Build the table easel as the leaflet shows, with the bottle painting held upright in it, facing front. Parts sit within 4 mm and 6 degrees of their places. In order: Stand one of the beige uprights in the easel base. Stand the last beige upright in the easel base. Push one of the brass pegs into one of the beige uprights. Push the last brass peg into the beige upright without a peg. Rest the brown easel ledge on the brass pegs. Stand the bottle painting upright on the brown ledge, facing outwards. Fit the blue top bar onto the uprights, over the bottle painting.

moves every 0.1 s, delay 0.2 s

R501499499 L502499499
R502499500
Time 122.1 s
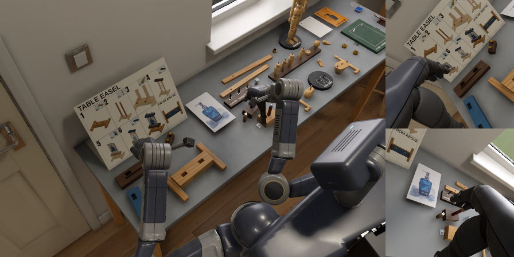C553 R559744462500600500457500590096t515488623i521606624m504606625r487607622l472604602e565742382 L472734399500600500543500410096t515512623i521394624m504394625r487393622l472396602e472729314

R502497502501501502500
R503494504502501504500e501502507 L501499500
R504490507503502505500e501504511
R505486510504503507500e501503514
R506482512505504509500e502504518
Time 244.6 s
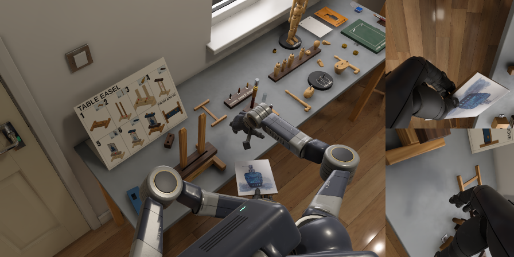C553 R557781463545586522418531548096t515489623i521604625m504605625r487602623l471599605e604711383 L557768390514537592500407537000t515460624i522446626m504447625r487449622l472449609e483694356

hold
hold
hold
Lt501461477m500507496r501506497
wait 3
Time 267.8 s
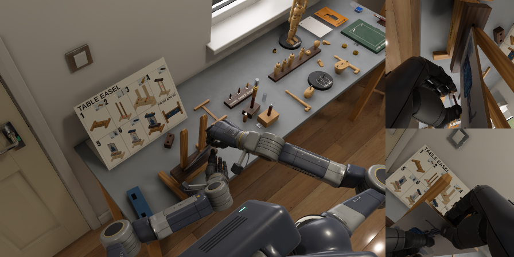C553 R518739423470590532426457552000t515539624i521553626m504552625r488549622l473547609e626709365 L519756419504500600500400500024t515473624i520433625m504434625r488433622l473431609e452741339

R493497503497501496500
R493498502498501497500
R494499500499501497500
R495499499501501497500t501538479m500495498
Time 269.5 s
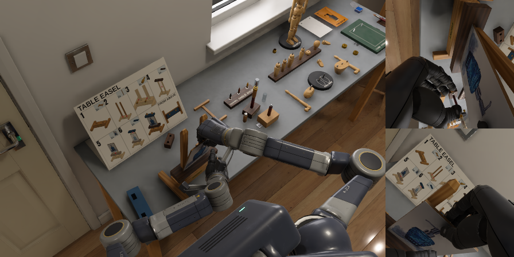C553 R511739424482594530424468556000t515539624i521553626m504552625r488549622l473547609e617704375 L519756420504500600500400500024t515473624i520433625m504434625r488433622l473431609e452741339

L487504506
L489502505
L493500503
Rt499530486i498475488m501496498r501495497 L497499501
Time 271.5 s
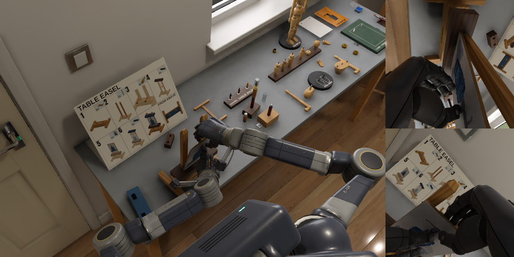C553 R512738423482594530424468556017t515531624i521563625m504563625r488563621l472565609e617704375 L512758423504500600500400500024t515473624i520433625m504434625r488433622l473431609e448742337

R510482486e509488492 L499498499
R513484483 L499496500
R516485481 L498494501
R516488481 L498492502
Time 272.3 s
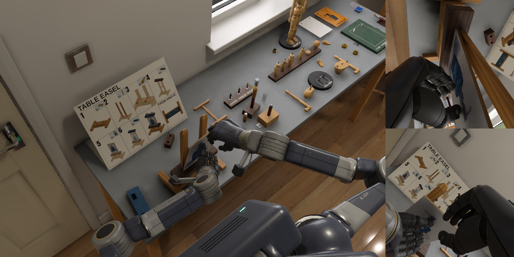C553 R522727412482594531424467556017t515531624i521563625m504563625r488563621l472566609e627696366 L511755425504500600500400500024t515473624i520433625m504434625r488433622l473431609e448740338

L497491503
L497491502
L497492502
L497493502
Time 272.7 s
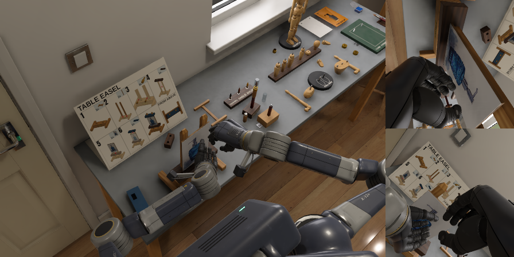C553 R522726412482594530424468556017t515531624i521563625m504563625r488563621l472566609e628696365 L510751427504500600500400500024t515473624i520433625m504434625r488433622l473431609e447738339

L497496502
L496499502
L496500502
L497501502
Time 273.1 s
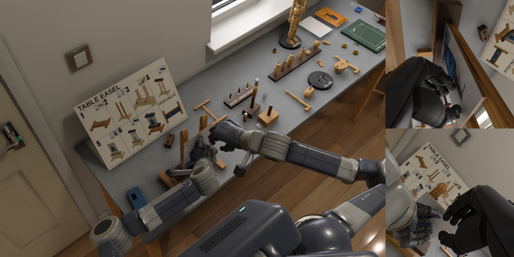C553 R523726412482594530424468556017t515531624i521563625m504563625r488563621l472566609e628696365 L509749428504500600500400500024t515473624i520433625m504434625r488433622l473431609e447737340

L497501502
L497501501
L497501500i501500500
hold
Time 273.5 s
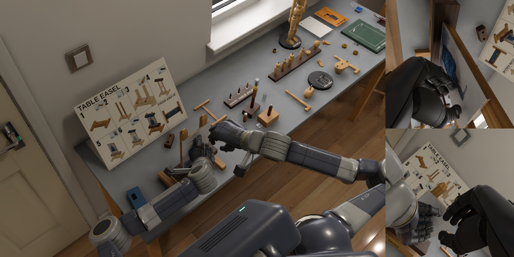C553 R523726412482594530424468556017t515531624i521563625m504563625r488563621l472566609e628696365 L508749430504500600500400500024t515473624i520434625m504434625r488433622l473431609e446737340

L499500499
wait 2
L500499498
L501499497
L502499496
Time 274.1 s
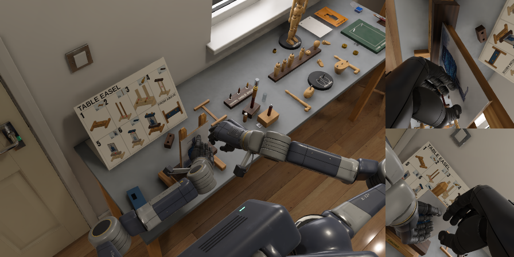C553 R523726412482594530424468556017t515531624i521563625m504563625r488563621l472566609e628696365 L507750430504500600500400500024t515473624i521434625m504434625r488433622l473431609e446737340

L503499494
L505499492
L507499491
L511500487
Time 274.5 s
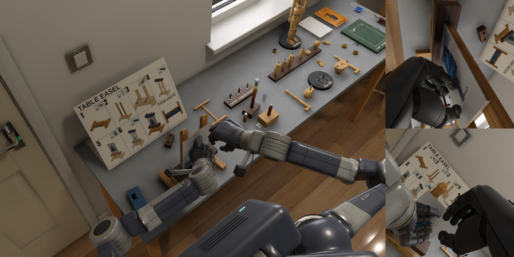C553 R523726412482594530424468556017t515531624i521563625m504563625r488563621l472566609e628696365 L508750428504500600500400500024t515473624i521434625m504434625r488433622l473431609e446737340

L513500483
L515499481
L516499481
L513499484
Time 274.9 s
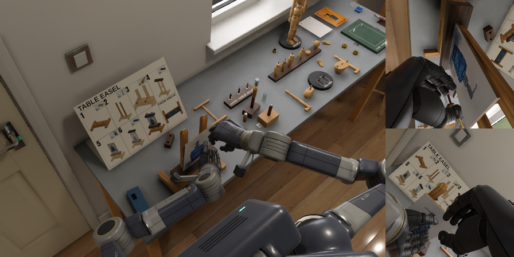C553 R523726412482594530424468556017t515531624i521563625m504563625r488563621l472566609e628696365 L514750423504500600500400500024t515473624i521434625m504434625r488433622l473431609e449738340

L508499489
L503500495
L501500498
hold
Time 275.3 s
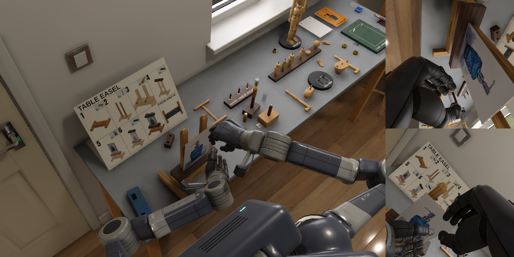C553 R523726412482594530424468556017t515531624i521563625m504563625r488563621l472566609e628696365 L519750417504500600500400500024t515473624i521434625m504434625r488433622l473431609e452739340

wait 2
Rt499495501i501506502m500502501r500499500
Rt499483503i501520503m500513503r501489493l502495498
Rt499468501i502530501m501528502r501480475l505481488
Rt500465498i502534497m502531501r502478457l507473468
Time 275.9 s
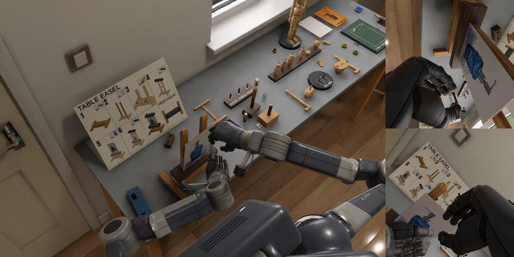C553 R523726412482594530424468556023t515528625i521567627m504565626r488562621l472565609e628696365 L519750417504500600500400500024t515473624i521434625m504434625r488433622l473431609e452739340

Rt501474496m502529497r501490457l505482459 L499499498
Rr501498476l501495470
Rm501508498r500502490l500501484
Rr500501496l500500496
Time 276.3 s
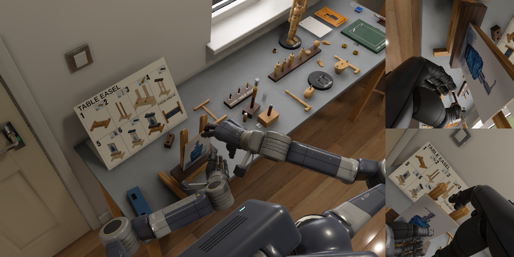C553 R523726412482594530424468556096t515490624i523604625m506602626r490539572l479538570e628696365 L519750417504500600500400500024t515473624i521434625m504434625r488433622l473431609e452739340

R498500498t500504501i500496500m500496500l500500496
R494500497500499500500t500512501i500488500m500488500 L497500494499501500500
R487501496500496499500t500513501m500488500e491497510 L494502488498504500500
R475504494499493498500t500513500i500493499m500488500e483495519 L488507480496508500500
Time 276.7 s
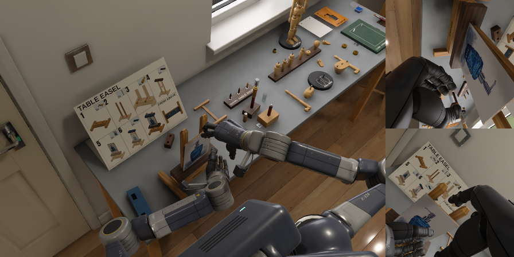C553 R522727411482594530424468556096t515491624i523600626m506603625r490540566l479539561e628696365 L519750417504500600500400500024t515473624i521434625m504434625r488433622l473431609e452739340

R464507492499490497500t500505500m500495500e475495526 L483512473494511501500
R457509491499487496500t500504500i500496500m500495500e470497529 L481516467493512501500
R455511491499486496500t500508500i500496500r500500499e465500529 L482518463492513502500
R454513490499485496500t500501500i500499500m500498500r500500499e463499527 L484517460492514502500
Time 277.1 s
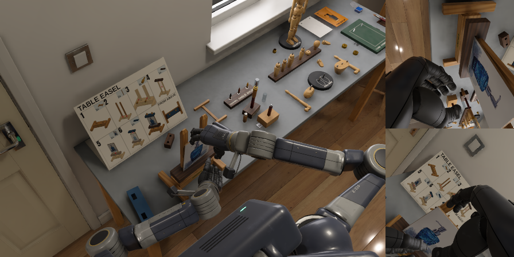C553 R510729409482595527416471547071t515504624i523590626m506590625r490540566l479539560e621694372 L514754407517508598502400507024t515473624i521434625m504434625r488433622l473431609e443743334

R455514490499485496500i501500500r500500501 L486514458493514502500
R456517491499485496500r500500501 L488511457493514503500
R456519491499485497500e457510519 L490508456492514504500
R457522491500485497500e458508516 L491507455492514505500
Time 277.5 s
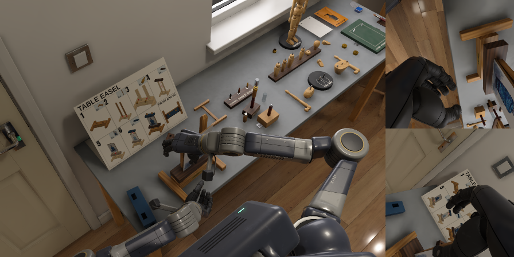C553 R490735405483596521406478527067t515506624i524588626m506588625r490540566l479539559e604694384 L508762389537519591507402518024t515473624i521434625m504434625r488433622l473431609e430748320

R460525492500486496500 L493505456493514505500
R462528492501486496500 L493505460494513504500
R465531493501485496500 L494504464494511504500
R469535493501485496500 L495504471496509504500
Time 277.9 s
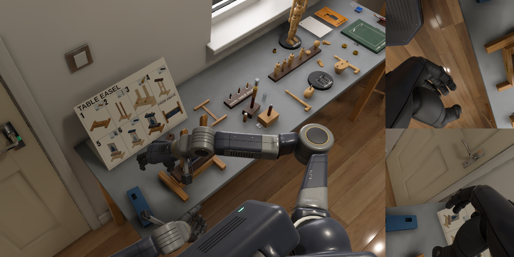C553 R471746401485598516401484505067t515506624i524588626m506588625r490540566l479539559e585698391 L506765369554531578518405526024t515473624i521434625m504434625r488433622l473431609e420745310

R474538494501485497500 L496504479498506503500
R479541495501485497500e469524496 L498503486498503501500
R484544496502485496500 L499501492
R490545497503486497500 L500500496
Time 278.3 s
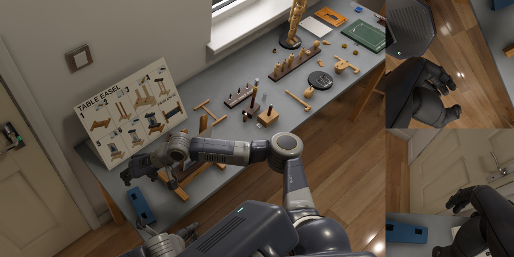C553 R458763398488598514402490482067t515506624i524588626m506588625r490540566l479539559e568708392 L504767358561538570525407528024t515473624i521434625m504434625r488433622l473431609e414740304

R495546497502486497500
R498543498502487497500
R499538498502488498500e482518490
R501530499502492498500
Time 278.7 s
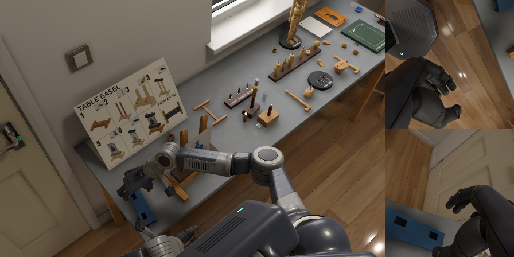C553 R453784397491599514408497460067t515506624i524588626m506588625r490540566l479539559e557720388 L503767356561538569525408529024t515473624i521434625m504434625r488433622l473431609e413740303

R501522500502495499500
R501514499501497500500
R501508499
R501503499
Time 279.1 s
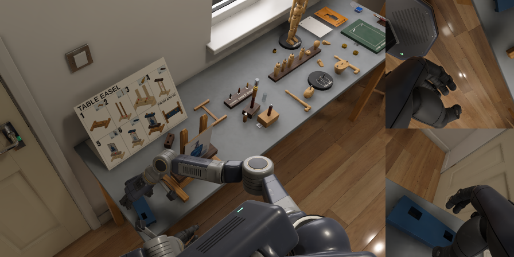C553 R453796397491598515413500450067t515506624i524588626m506588625r490540566l479539559e551727384 L503767356561538569525408529024t515473624i521434625m504434625r488433622l473431609e413740303

hold
hold
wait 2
R502499500 L502500500
hold
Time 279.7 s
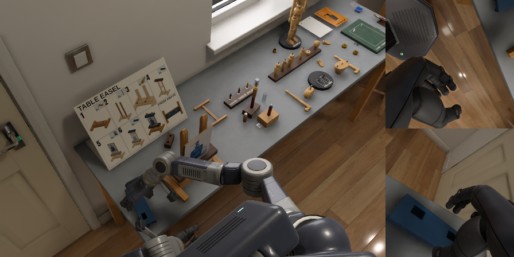C553 R453798397491598515413500450067t515506624i524588626m506588625r490540566l479539559e550728383 L503767356561538569525408529024t515473624i521434625m504434625r488433622l473431609e413740303

R502499500
hold
hold
R501502499
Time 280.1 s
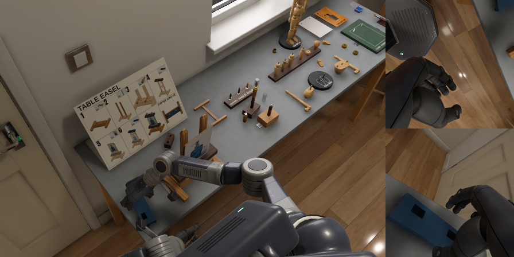C553 R454798397491598515413500450067t515506624i524588626m506588625r490540566l479539559e551728383 L504767357561538569525408529024t515473624i521434625m504434625r488433622l473431609e413740303

R501506498
R501512498
R501517499500499500500t500504500i499496500m500496500
R501517499t500505500m500495500
